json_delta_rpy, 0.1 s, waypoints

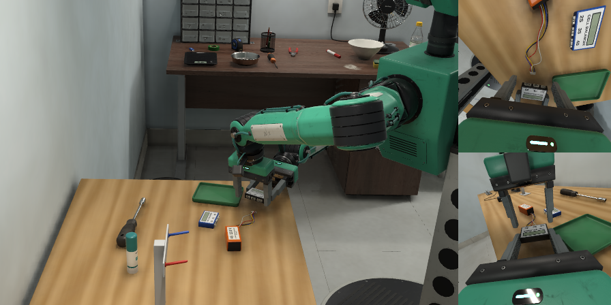R 284 454 39, -21 95 -23, 98 21 0, 59. L 270 504 51, 3 -18 -98, 98 20 -1, 76. Camera -622 1587 821, 61 -67 -42, -73 -68 3

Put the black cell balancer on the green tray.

{"right": {"position": {"x": 0.2, "y": -0.1, "z": 0.7}, "rotation": {"roll": 0.1, "pitch": -0.1, "yaw": 0.1}, "grip": 0.44}, "left": {"position": {"x": 6.5, "y": -19.7, "z": -4.5}, "rotation": {"roll": -0.1, "pitch": 0.0, "yaw": 0.0}}}
